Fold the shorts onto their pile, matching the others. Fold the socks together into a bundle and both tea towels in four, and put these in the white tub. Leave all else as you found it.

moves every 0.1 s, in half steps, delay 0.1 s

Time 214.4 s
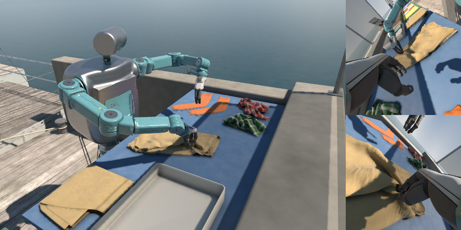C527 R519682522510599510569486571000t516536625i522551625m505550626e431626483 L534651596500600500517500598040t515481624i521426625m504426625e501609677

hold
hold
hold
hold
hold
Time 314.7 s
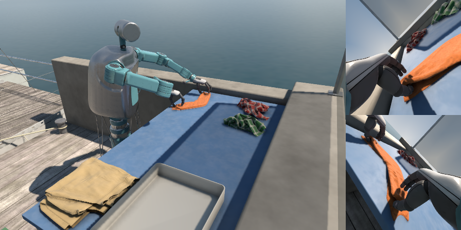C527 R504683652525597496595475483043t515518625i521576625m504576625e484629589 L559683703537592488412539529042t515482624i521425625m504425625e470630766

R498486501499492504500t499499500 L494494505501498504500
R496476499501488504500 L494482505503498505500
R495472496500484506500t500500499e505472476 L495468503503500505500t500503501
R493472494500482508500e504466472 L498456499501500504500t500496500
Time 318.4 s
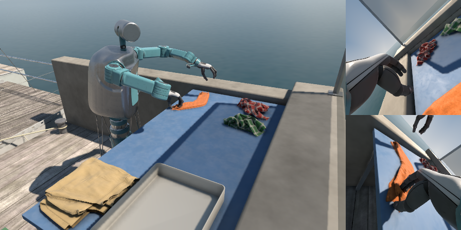C527 R500685648508600503595492529040t515517624i521571625m504572625e481623568 L567651697535593489411537528042t515482624i521425625m504425625e478614763

Ri500496500m500496500
R506506500i500496500m500496500
R506506500i500496500m500496500
R506506500i500495500m500496500
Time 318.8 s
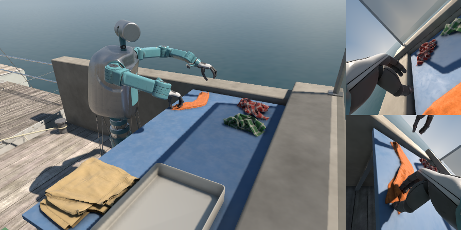C527 R501685648508600503595492529038t515515624i521567625m504567625e481623568 L567651697535593489411537528042t515482624i521425625m504425625e478614763

R506506502t500502500i500495500m500496500
R506506502i500495500m500496500
R506506502i500495500m500496500
Ri500495500m500496500
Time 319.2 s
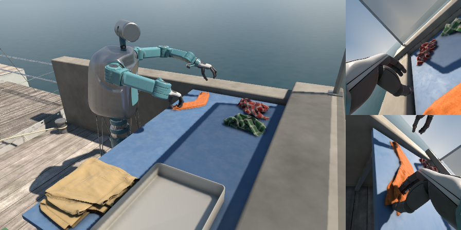C527 R502685649508600503595492529034t515513624i521561626m504563625e482623568 L567651697535593489411537528042t515482624i521425625m504425625e478614763

R504506501i500494500m500496500
R506506502i500494499m500496500
Ri500494499m500496500
R502506501i500494499m500496500
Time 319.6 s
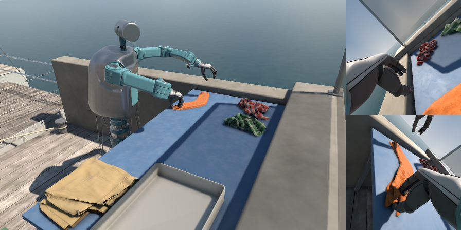C527 R503685649508600503595491529028t515513624i521555625m505558625e482623569 L567651697535593489411537528042t515482624i521425625m504425625e478614763

Ri500496500m500496500
Ri500496500m500496500
Ri500496499m500496500
Ri500495499m500496500
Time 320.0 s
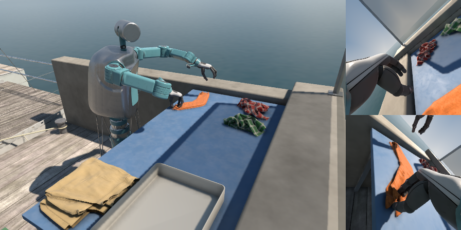C527 R503685649508600503595491529023t515514624i521551626m505554625e482623569 L567651697535593489411537528042t515482624i521425625m504425625e478614763

Rm500496500
Rm500496500
Rt500507500i499500500m500501500
Rt501518498i499494497m500497498
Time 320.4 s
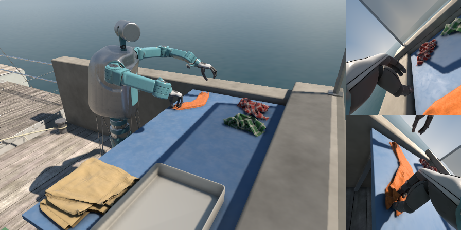C527 R503685649508600503595491529019t515514624i522547625m505549625e482623569 L567651697535593489411537528042t515482624i521425625m504425625e478614763

Rt502531493i498485493m500493496
Rt504538487i497479488m501489494
Rt503531488m501490495
Rt503532488m501491497
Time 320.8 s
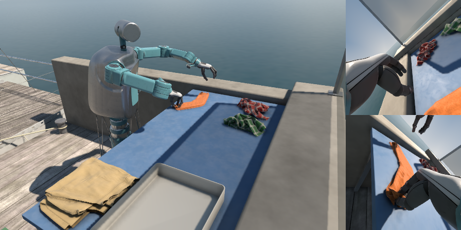C527 R503686649508600503595491529000t515528623i520543623m504544622e482623569 L567651697535593489411537528042t515482624i521425625m504425625e478614763

Rt503533487i497481489
Rm501492496
Rt504534486
hold
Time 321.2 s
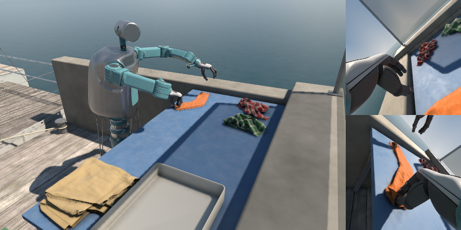C527 R503685649508600503595491529000t516530624i521544623m505543623e482623569 L567651697535593489411537528042t515482624i521425625m504425625e478614763

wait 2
R500502500499500502500
R500502500499500504500
R500502500499500504500
hold
R500500500499500504500
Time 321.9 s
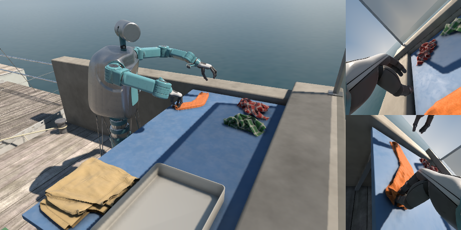C527 R503685649507600502595493529000t516530624i521544623m505543623e482622569 L567651697535593489411537528042t515482624i521425625m504425625e478614763

hold
R500500500499500504500
R500498500
R500498500499500502500
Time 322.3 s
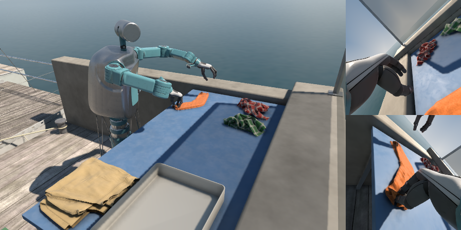C527 R503685649504600502596495529000t516530624i521544623m505543623e482622569 L567651697535593489411537528042t515482624i521425625m504425625e478614763

hold
hold
R502496501
R502492499501500498500
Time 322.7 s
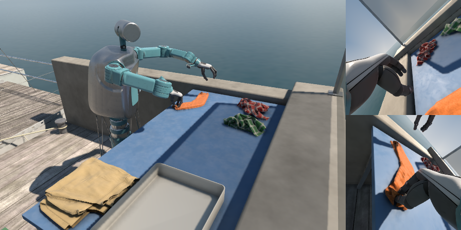C527 R503685649504600501596496529000t516530624i521544623m505543623e482621569 L567651697535593489411537528042t515482624i521425625m504425625e478614763

R502486499501500496500
R504482501502498494500
R506478502502498492500
R508476502502498492500
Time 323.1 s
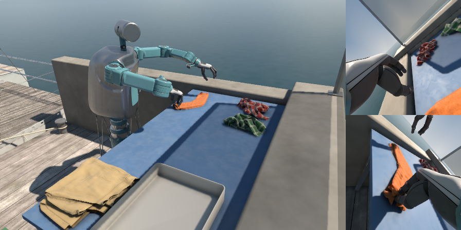C527 R504682649507600502595493530000t516531624i521544624m505543623e482621568 L567651697535593489411537528042t515482624i521425625m504425625e478614763

R510474503502498492500
R513472504500496494500e502478499
R519470506498492499500e504468499
R525470507498490506500
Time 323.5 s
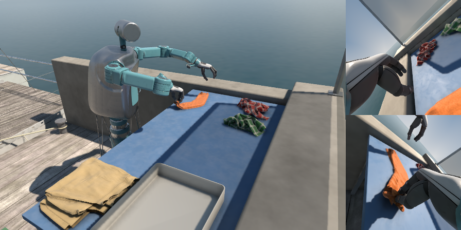C527 R507675650511599503594489533000t516531624i521544624m505543623e483616568 L567651697535593489411537528042t515482624i521425625m504425625e478614763

R529472509497490510500
R530472511497490510500
R530476513497488510500
R531482514495488509500
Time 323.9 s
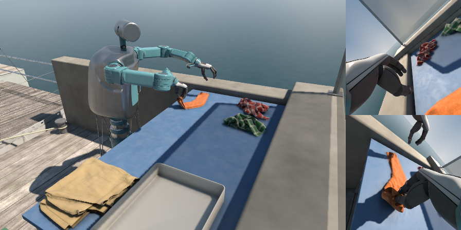C527 R513669652504600501591496540000t516531624i521544624m505543623e483610569 L567651697535593489411537528042t515482624i521425625m504425625e478614763

R531488516495488509500
R530494517495488509500
R530502517495488511500
R532506520494488513500
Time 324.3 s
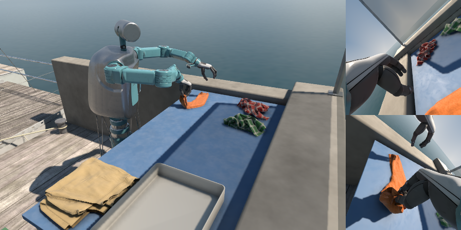C527 R520668656497600497587504548000t516531624i521544624m505542623e485608573 L567651697535593489411537528042t515482624i521425625m504425625e478614763

R532508524494488513500
R532510524492488512500
R530512524492488512500e510498551
R529512523492488512500
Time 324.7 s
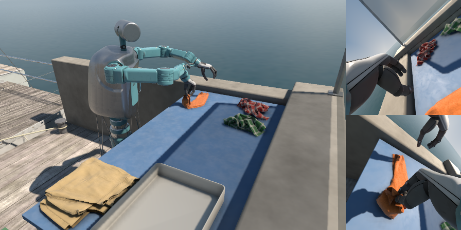C527 R525670660488599492583514555000t516531624i521544624m505542623e487608580 L567651697535593489411537528042t515482624i521425625m504425625e478614763

R527514523493490510500
R523518521493490510500
R521522519493492510500
R521524519493492508500
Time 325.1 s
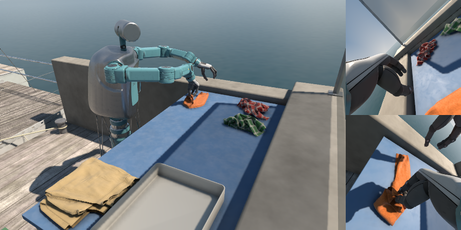C527 R531674665480597484576526560000t516531624i521544624m505542623e488610594 L567651697535593489411537528042t515482624i521425625m504425625e478614763

R518524516494494507500
R514524515494494507500
R511520512494494505500e494524540
R508518509495496503500e494524534
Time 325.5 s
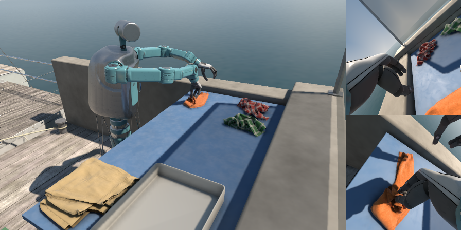C527 R534679668476595479571532562000t516531624i521545624m505542623e487615604 L567651697535593489411537528042t515482624i521425625m504425625e478614763

R505514506497498503500
R503510503
R501506502
R502502501
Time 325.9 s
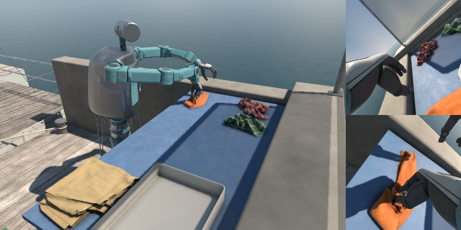C527 R535681669474594477570534562000t516531624i521545624m505542623e486617608 L567651697535593489411537528042t515482624i521425625m504425625e478614763

hold
hold
R508500502501496498500
R513502504503494497500
R515502507503492497500t503533485
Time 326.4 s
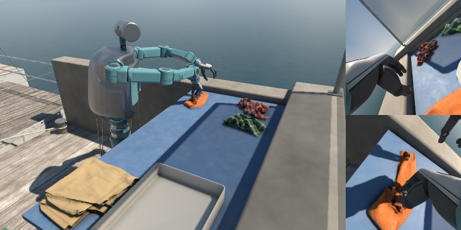C527 R536681669476594477569533564000t516531624i521545624m505542623e486617609 L567651697535593489411537528042t515482624i521425625m504425625e478614763

R517500505504492495500
R517500505504494495500
R515502505504494495500
R510502503503496497500
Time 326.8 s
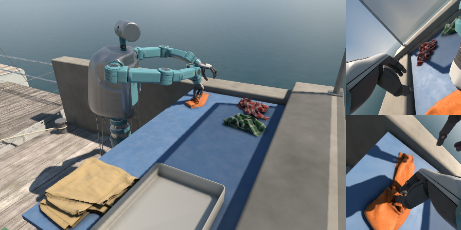C527 R539681670480596479567529568000t516531623i521545624m505542623e485618611 L567651697535593489411537528042t515482624i521425625m504425625e478614763

hold
R500500500
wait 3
Rt503530488i497484491m500496497
Rt501513495i500502499m499511501
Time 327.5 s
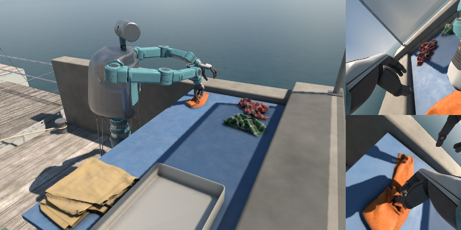C527 R540681670481596480567528569000t516531623i521545624m505542623e485618611 L567651697535593489411537528042t515482624i521425625m504425625e478614763

Rt499494500i501523502m500524502
Rt499485501i500527502m499527503
Rt499481502i499524500m501519501
Rt500489501i499514499m500514500
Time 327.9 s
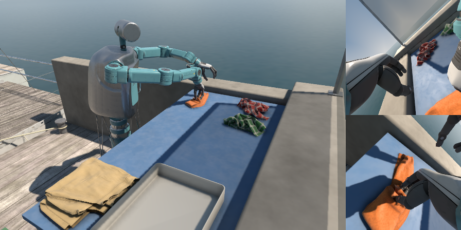C527 R540681670481596480567528569019t515528623i522562626m504563625e485618611 L567651697535593489411537528042t515482624i521425625m504425625e478614763

Ri500506500
hold
Rm500501500
hold
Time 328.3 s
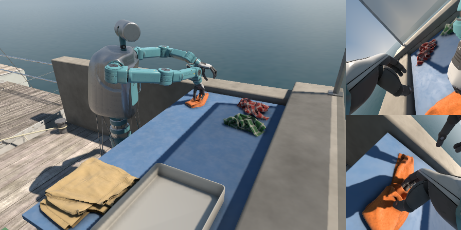C527 R540681670481596480567528569044t515517624i521576626m504576625e485618611 L567651697535593489411537528042t515482624i521425625m504425625e478614763

hold
hold
hold
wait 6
R501500502505500497500
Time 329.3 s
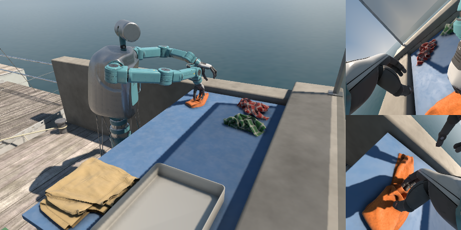C527 R540681670481596480567528569044t515517624i521576626m504576625e485618611 L567651697535593489411537528042t515482624i521425625m504425625e478614763

R503500503508498494500
R505500504509498490500
R508500507511498491500
R511500514511496491500
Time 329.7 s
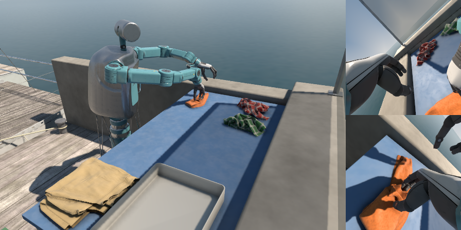C527 R541681671486598485567521571044t515517624i521576626m504576625e486619608 L567651697535593489411537528042t515482624i521425625m504425625e478614763

R516498517511492491500
R515494519509490490500
R514492517508492494500
R509488513506494495500
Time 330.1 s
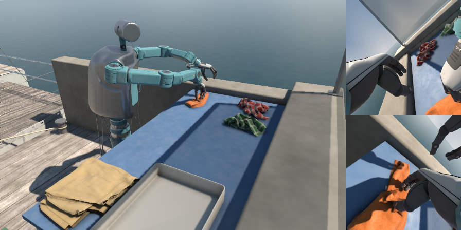C527 R545680676493599492563510577044t515517624i521576626m504576625e485621608 L567651697535593489411537528042t515482624i521425625m504425625e478614763

R505484510506494495500
R504476507506494495500
R505470506505494497500
R503464505505494497500
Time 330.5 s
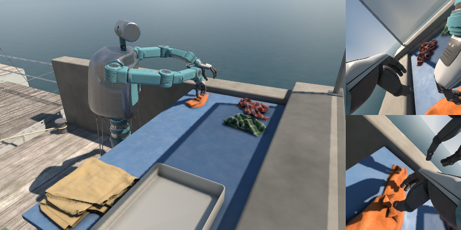C527 R546677677496600495561506579044t515517624i521576626m504576625e485620608 L567651697535593489411537528042t515482624i521425625m504425625e478614763

R503462505505494497500
R501464502503494497500
R499466502503496497500
R499470502503498497500e504482487
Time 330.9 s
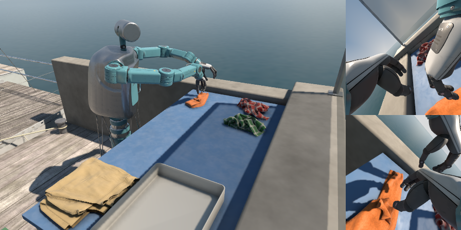C527 R546668678499600499557502582044t515517624i521576626m504576625e486617605 L567651697535593489411537528042t515482624i521425625m504425625e478614763

R500476500502498499500e503482490
R500482500
R500488500502498501500
hold
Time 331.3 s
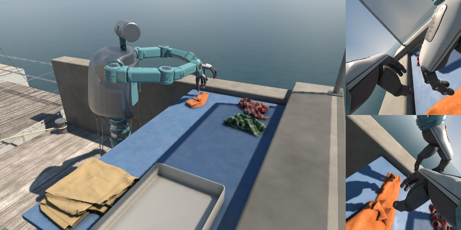C527 R546664679500600500556500583044t515517624i521576626m504576625e487614604 L567651697535593489411537528042t515482624i521425625m504425625e478614763

hold
hold
L495490509499498496500
L490478520498496491500
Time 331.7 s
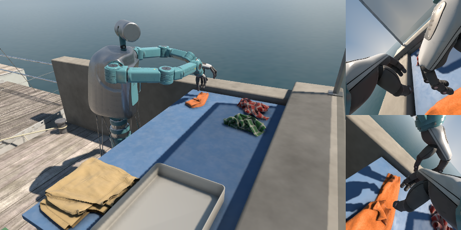C527 R546664678499600500556500583044t515517624i521576626m504576625e487614604 L566651698536593489412538528042t515482624i521425625m504425625e477614763

L482466532497492489500
L478456539498490487500
L477452543496490486500
L477450543496490486500
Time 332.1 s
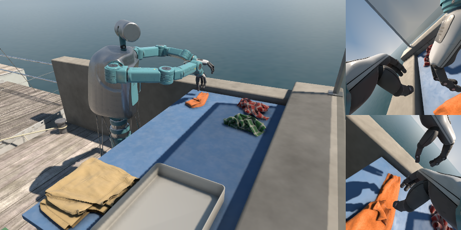C527 R546664679499600500556500583044t515517624i521576626m504576625e487614604 L563643704544589489414545522042t515482624i521425625m504425625e472614768

L477452543496490484500
L477454541496490484500
L481462534497492489500
L486472525498494491500
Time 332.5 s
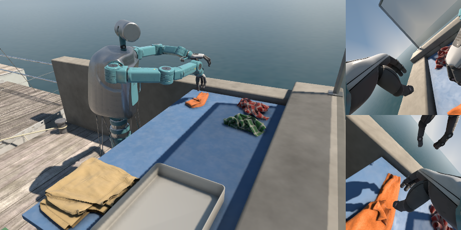C527 R546664679499600500556500583044t515517624i521576626m504576625e487614604 L558633713554583490418555515042t515482624i521425625m504425625e464613776

L494486513
L499496504
hold
hold
B503503502
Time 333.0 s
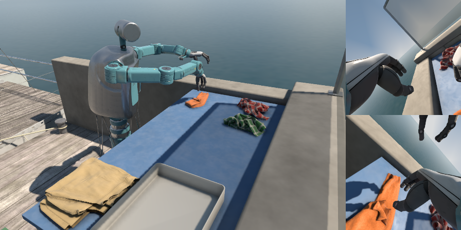C527 R546664679499600500556500583044t515517624i521576626m504576625e487614604 L557630716557582491419558513042t515482624i521425625m504425625e461612778

B511513508
B520525516
L504506507 B526533521
B526532521
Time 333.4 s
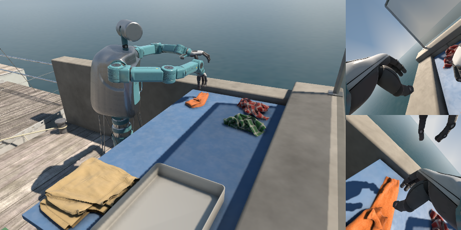C527 R550663687500600501554500584044t515517624i521576626m504576625e493614611 L560630724557582493419558511042t515482624i521425625m504425625e463612784

R498498499 B520524516
B510511507
hold
hold
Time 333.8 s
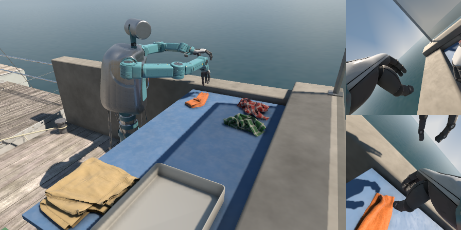C527 R558664706499600500550501587044t515517624i521576626m504576625e504614626 L567631743557582495418557507042t515482624i521425625m504425625e466612798

hold
hold
hold
hold
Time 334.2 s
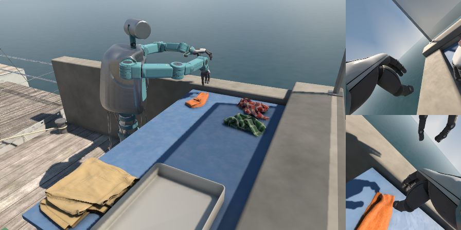C527 R558664704499600500550500587044t515517624i521576626m504576625e504614625 L566630742557582495419558507042t515482624i521425625m504425625e466612797

R498506499500498500500t500499500i500501500m500501500
R498516501500494500500
R496526501500492500500
R493532502500488500500
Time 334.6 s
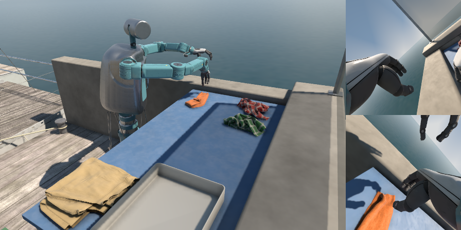C527 R557666704499600500548500588045t515517624i521577626m504577625e504616626 L566630742557582495419558507042t515482624i521425625m504425625e466612797

R491540502500486500500
R493546502501484498500
R496552501501486498500
R500552500500490500500
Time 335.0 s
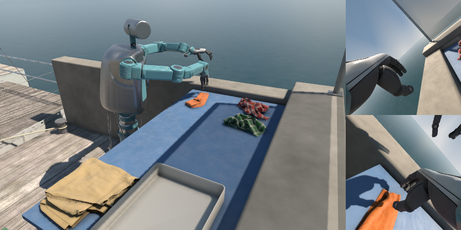C527 R556673705500600500539500592046t515516624i521577626m504577625e503620627 L566630742557582495419558507042t515482624i521425625m504425625e466612797

R500544500
R500536500500498500500
R500528500
R500520500
